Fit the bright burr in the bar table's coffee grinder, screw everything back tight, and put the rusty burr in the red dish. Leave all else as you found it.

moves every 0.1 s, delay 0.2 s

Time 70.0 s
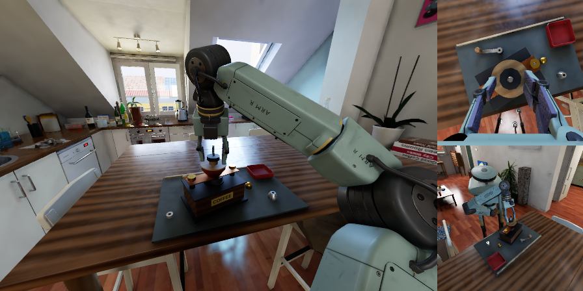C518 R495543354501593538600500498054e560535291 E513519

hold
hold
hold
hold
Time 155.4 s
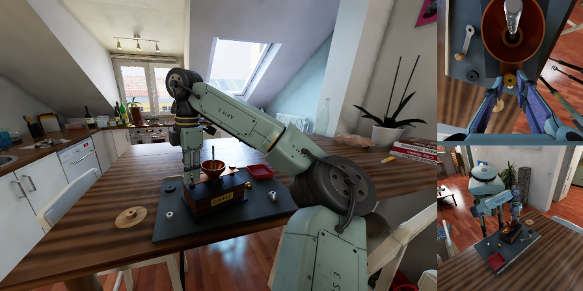C518 R478554346497600501562503421024e547538306 E513519

R503500499501447499500e503500498
R503499500501447499500e502499498
R502498501501449500500e501498497
R502497501501459500500e500497497
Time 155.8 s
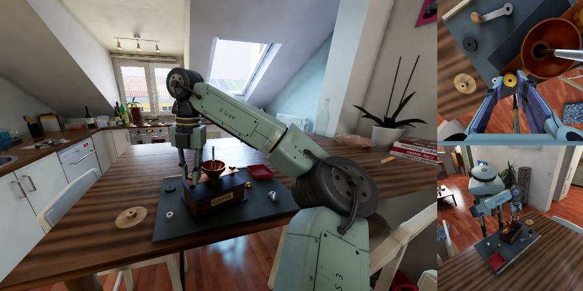C518 R479555346498600501599502486023e548538305 E513519

R501497501501473500500e500497497
R501497500501486500500
hold
R500500500
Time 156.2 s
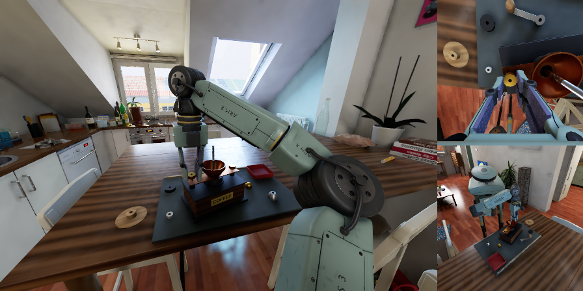C518 R480553346497600501593502538023e548537304 E513519

hold
hold
hold
R500497500501500500500
R500495500503500501500
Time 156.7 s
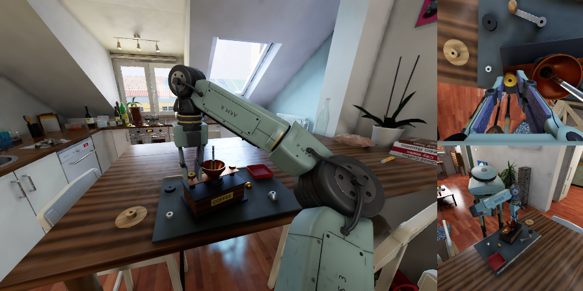C518 R480553346497600501592502539023e548537304 E513519

R500493499504500502500
R500492499504500502500
R495491496504500502500
R489490494504499503500
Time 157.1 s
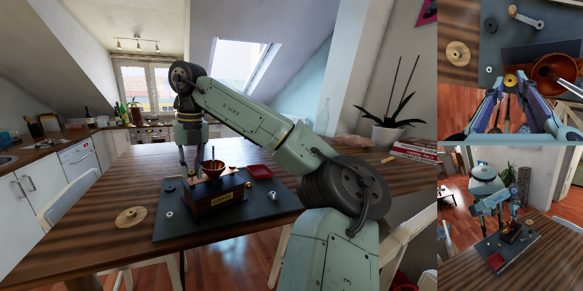C518 R480551346495600506592502539023e549537303 E513519

R482492497502497502500
R475495501500496501500
R466505504498494499500
R460516504497493497500
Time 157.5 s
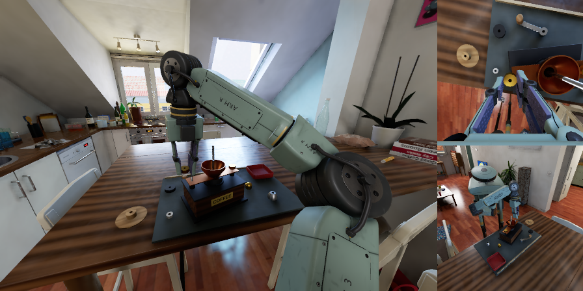C518 R474547344492599509591503542023e548535303 E513519

R463525504495494495500
R473530504495495495500
R486532503496497497500
R495534501498499499500
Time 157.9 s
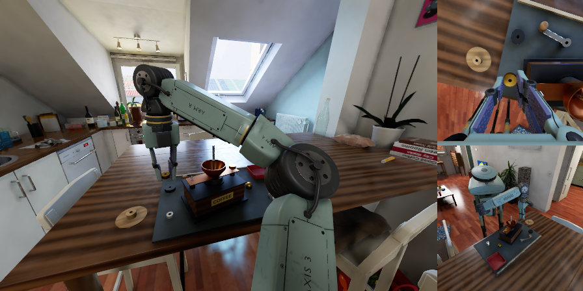C518 R459555346497600503587501550023e535534310 E513519

R500537500
R501540500
R500533500
R500523500
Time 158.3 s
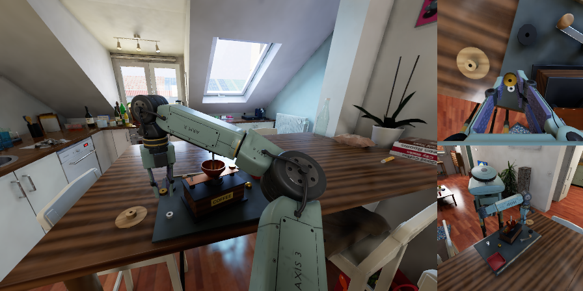C518 R456570346499600500586500551023e535539314 E513519

R500514500e502509505
R500509500
hold
R500502500500500499515
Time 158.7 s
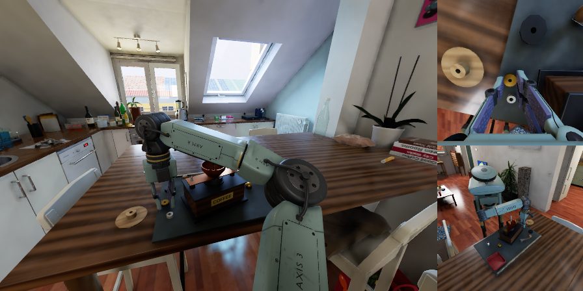C518 R456580346499600500586501551023e538545316 E513519

hold
hold
hold
hold
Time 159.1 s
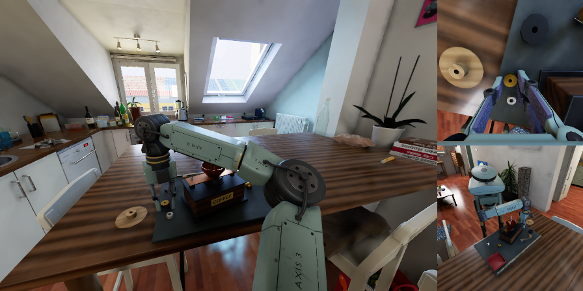C518 R456581346500600500586500551030e538545316 E513519

hold
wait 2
R500493500
R500484500
R500470500
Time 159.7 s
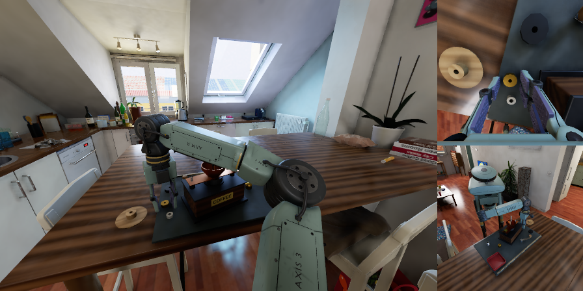C518 R456580346500600500586500551039e538545316 E513519

R500459500500500500494
R500456499
R501460501501501501500
R504468507505504504500
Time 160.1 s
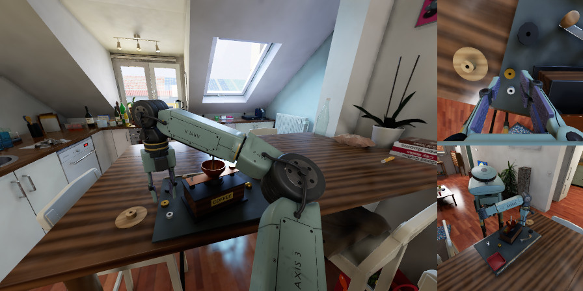C518 R456569346500600500586500551039e535540314 E513519

R507474516509510506500
R514476528510519508500e510497493
R519477538508527509500e509501496
R526481543503532509500e504501499
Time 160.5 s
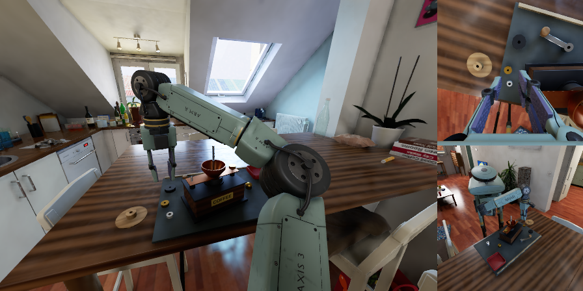C518 R458554350495600507589501545033e534534310 E513519

R531482542500536508500e500500500
R537484536499540508500e503501499
R542487527498542508500e510500495
R549490516498544510500e522499488
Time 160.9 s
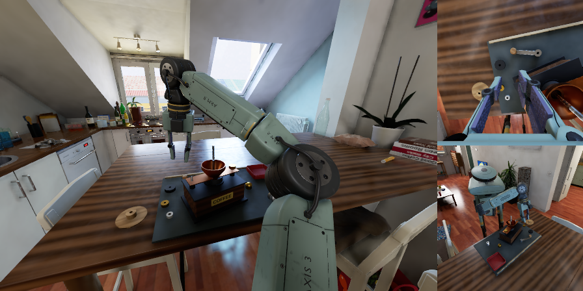C518 R469545367488598517599512501033e535534310 E513519

R553493506497544510500e530500482
R554497494497541509500
R550501486496537508500
R546507481493533504500
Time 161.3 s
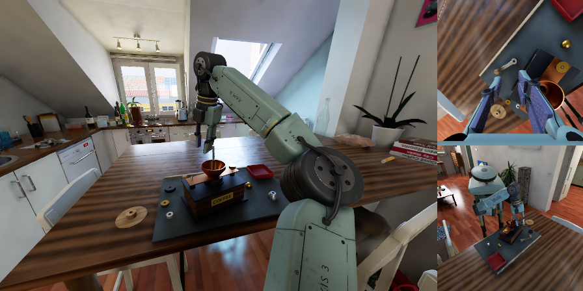C518 R489540374487597521578523442033e544534305 E513519

R538512481490526500500
R524515487489517497500
R512517493491509496500
R504517497495503497500
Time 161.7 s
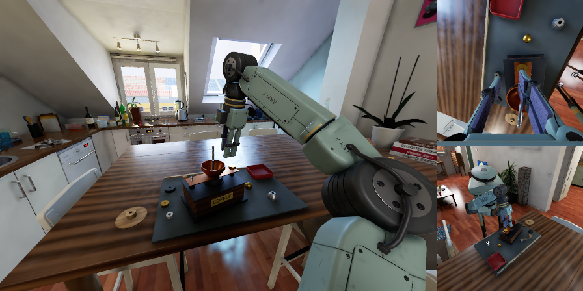C518 R508543367490598518540520411033e556535295 E513519

R501516499498500498500
R500509500
hold
R499500500
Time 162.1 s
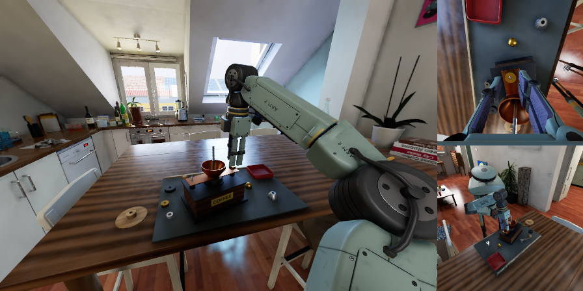C518 R512550365495599510533511406033e558536294 E513519

hold
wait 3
R499501500498500499500
R497502500496500499500
R496505500495500499500
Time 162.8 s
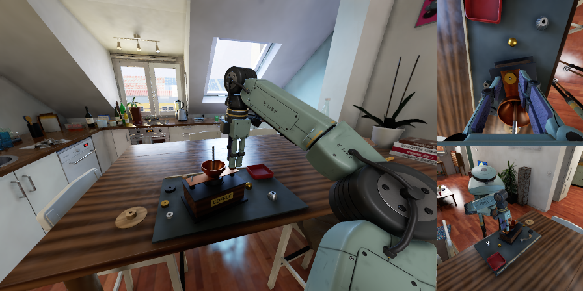C518 R511551365495599510533511406033e558536294 E513519

R498509500496500499500
R499510500498500499500
R499509500
hold
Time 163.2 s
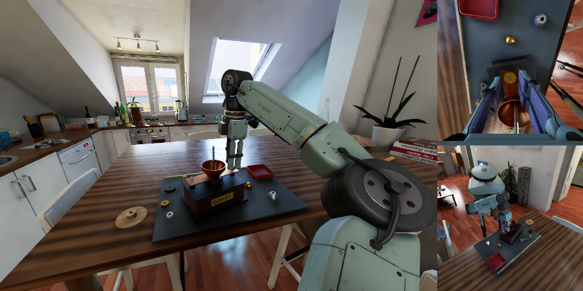C518 R510553365497600504533505406033e556536297 E513519

hold
R501500500
R500500500500500500481
hold
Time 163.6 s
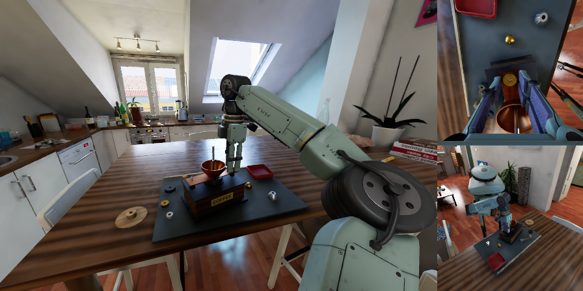C518 R510555365497600504533504406033e556537297 E513519

R500500500
hold
hold
hold
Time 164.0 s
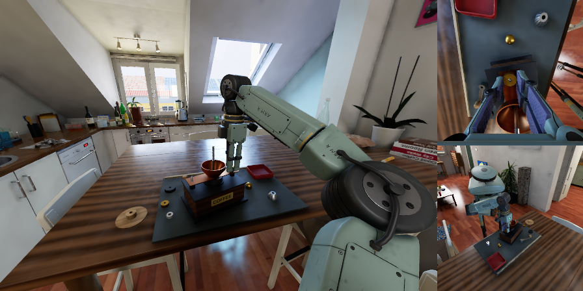C518 R510555365497600504533504406025e556537297 E513519

hold
hold
hold
hold
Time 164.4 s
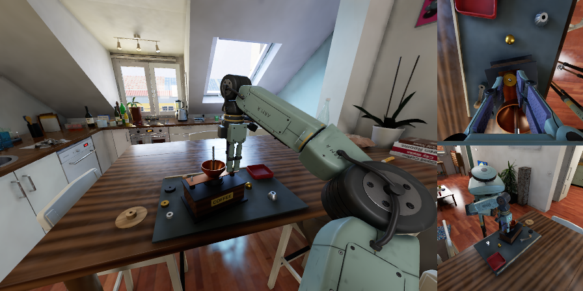C518 R510555365497600504533504406024e556537297 E513519

hold
hold
R500500500500490499500
R501500499501478499500
R502500499501463499500
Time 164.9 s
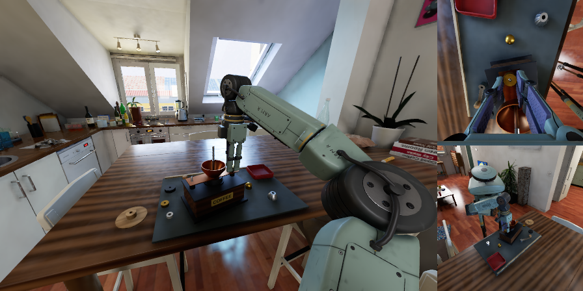C518 R510555365497600504535504406024e556537297 E513519

R502500498501450498500e502505502
R502500498502444497500e501500498
R503500499502444497500e502500497
R503500500502444497500e501499498
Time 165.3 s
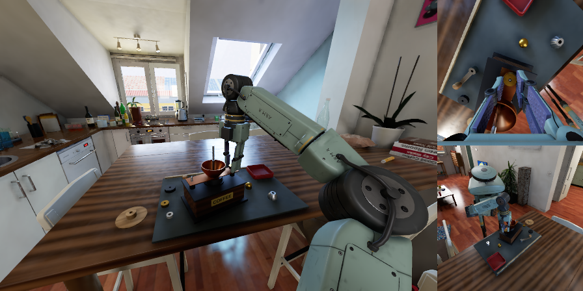C518 R511555364497600503582504443024e557540299 E513519

R503500500502442497500e501498498
R503500501502443497500e500498498
R503500501502442497500e499498499
R502500502503442496500e499498499
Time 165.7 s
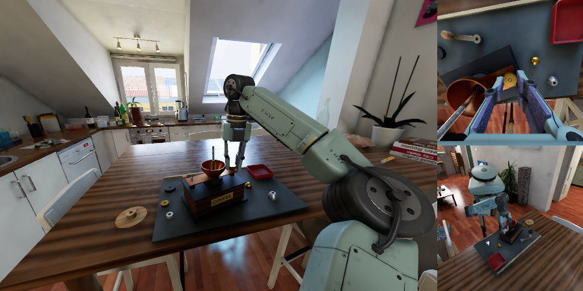C518 R512555364496600503598503522024e558540298 E513519

R502500502503442496500e499498499
R501499502503443497500e500499499
R501499503503443498500e500499499
R500499503504442498500e500499499
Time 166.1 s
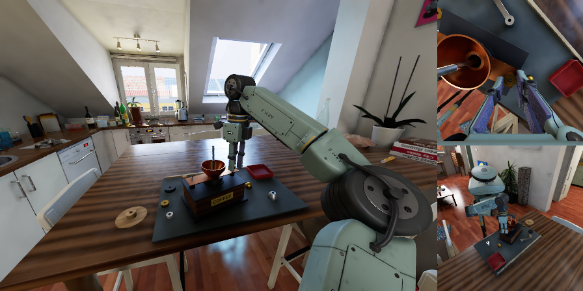C518 R513555365497600502548500588024e557539298 E513519

R500499503504443498500e500499499
R499499502504442498500e501500499
R499499502503443499500e501500499
R498499502503444499500e500500500
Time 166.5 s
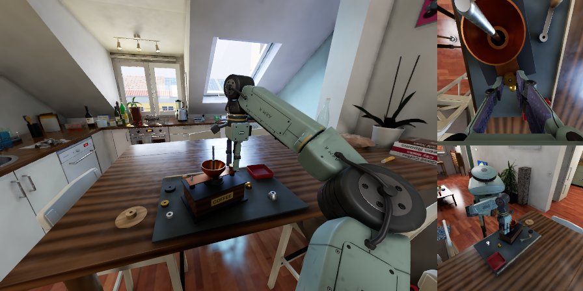C518 R513555366498600502466498594024e556539299 E513519

R498499502502442499500e500500500
R498499501502443499500e500500500
R498499500502444499500e500500500
R498499500502456498500e499499500
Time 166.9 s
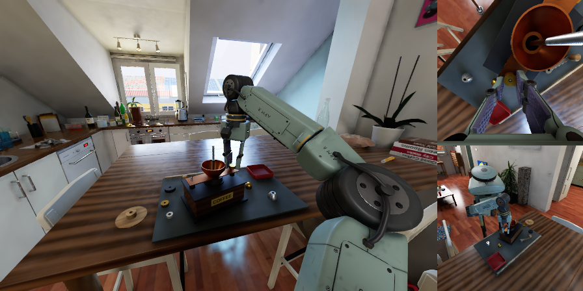C518 R512555367498600503407497538024e556539299 E513519

R499499500501473498510
R500499501501495499508
R501499503500515499500e497492496
R503500503499536500500
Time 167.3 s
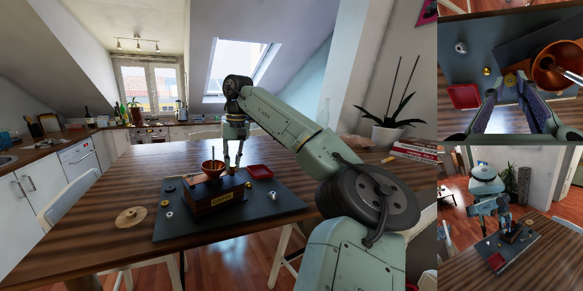C518 R511555367497600503401497485025e556539300 E513519

R504500502499550501500
R505500500499555502500e501494493
R506500498499557502500e503499495
R505501497499558502500e504501496
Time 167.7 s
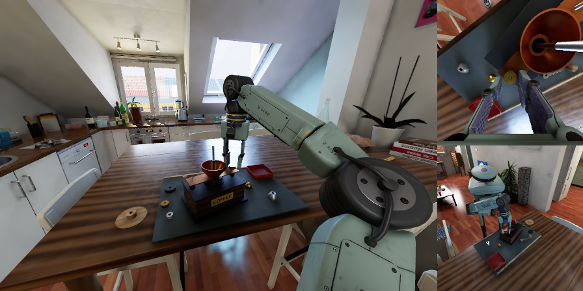C518 R513555368498600504408497540032e555536297 E513519

R503500496499557502500e504500496
R501500494499557502500e504500496
R500500494498557503500e504500496
R498500495498556503500e502500497
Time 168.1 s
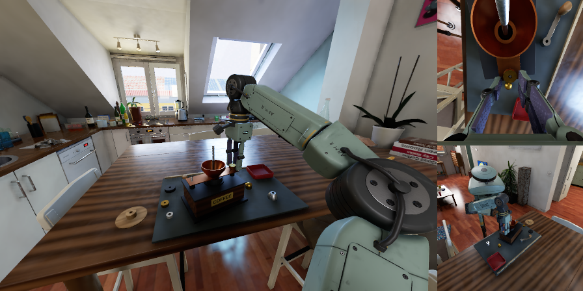C518 R515555367498600504470496595032e556535295 E513519

R497500496499556502500e501500498
R496500497499558502500e500500500
R496500499498558502500e499500501
R496500500498558502500e498500503
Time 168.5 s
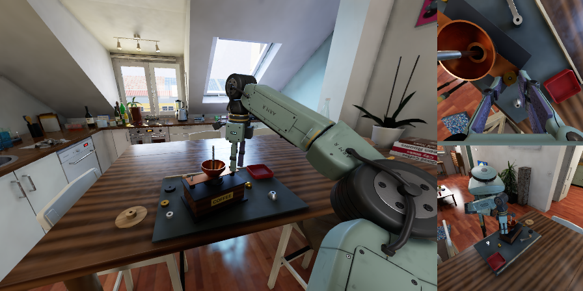C518 R514555365497600504550498587032e557535294 E513519

R496500501498557502500e498500503
R497500502499557502500e498500503
R498500503499557502500e498500502
R499500503499557502500e498501502
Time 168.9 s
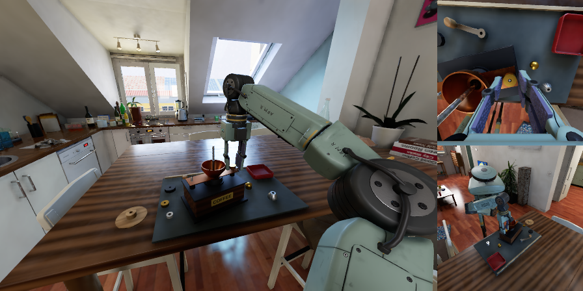C518 R512555365497600503598502519032e557535295 E513519

R500500502499557502500e499500502
R498500500498556502500e499500501
R496500498498554502500e499500500
R496500498499544502500e500500500
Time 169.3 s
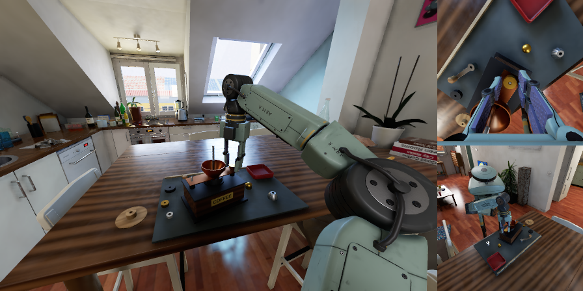C518 R512555366498600504580504440032e556535295 E513519

R498499499500529501500e500500500
R500500500500515500500
R500500500500505500500
hold
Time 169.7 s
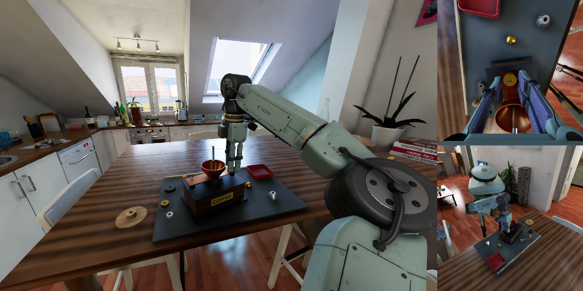C518 R510555365497600504535505406032e556535296 E513519

R500500500
R500500500500498500487
R500501500500490500500
R501500500500479499500
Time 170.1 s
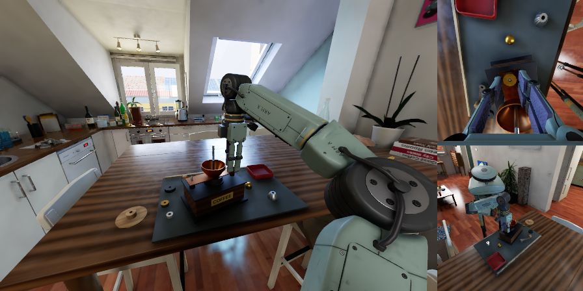C518 R510555365497600504533505406032e556535295 E513519

R501500499500463498500
R501500498501450498500
R502501498501444498500e504507503
R503501499501442498500e502501499
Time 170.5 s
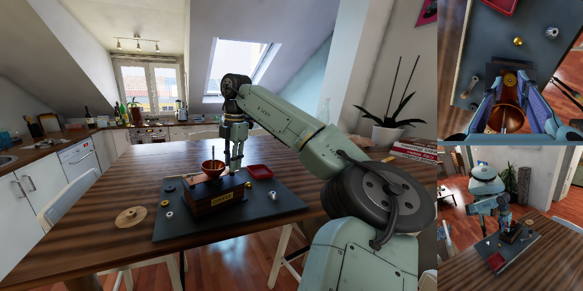C518 R511555365498600503567504426024e556537297 E513519

R503501499501443498500e502499497
R503500500501443498495e501500498
R503500500501444498500e501500499
R503501501502443497500e500499499
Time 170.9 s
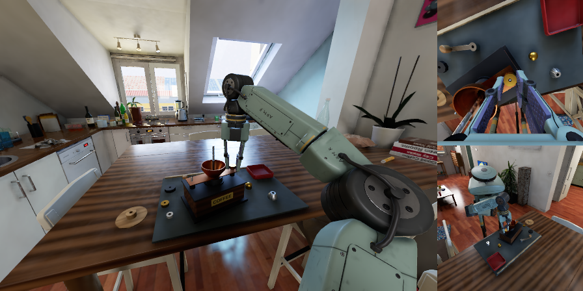C518 R512555364497600503600503502023e557539298 E513519

R503501502502442497500e500499499
R502500502502443497500e499499500
R502500502502444497500e499499500
R501500503502444497500e499500500
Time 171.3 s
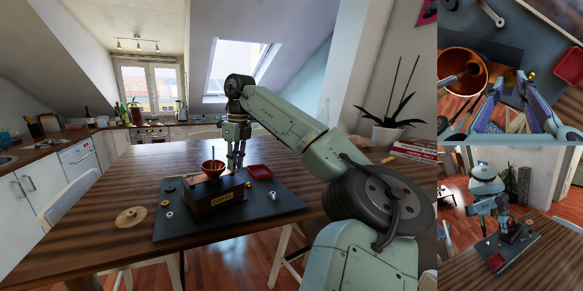C518 R513555365497600503565500576023e558539298 E513519

R501501503503443498500e500499500
R500501503503442498500e500499499
R500500503503442498500e499499500
R499500503503443498500e499500501
